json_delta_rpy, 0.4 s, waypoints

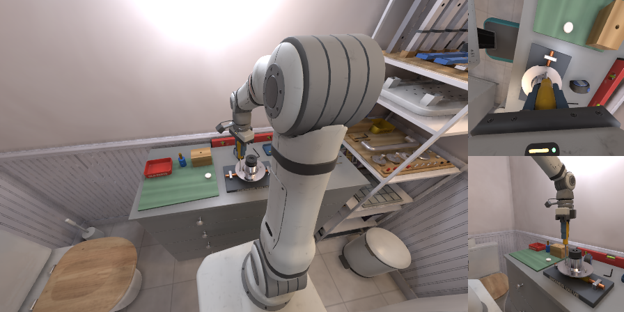R 479 -40 195, 0 0 -100, 96 28 -1, 27. Base. Camera 2 127 664, 68 -20 -70, -28 -96 0

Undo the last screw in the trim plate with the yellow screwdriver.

{"arm": {"position": {"x": -1.3, "y": -1.1, "z": -2.2}, "rotation": {"roll": 0.0, "pitch": -0.2, "yaw": 50.7}, "grip": 0.00}, "base": {"forward": 0.5, "left": 0.0, "turn_left": 0.0}}
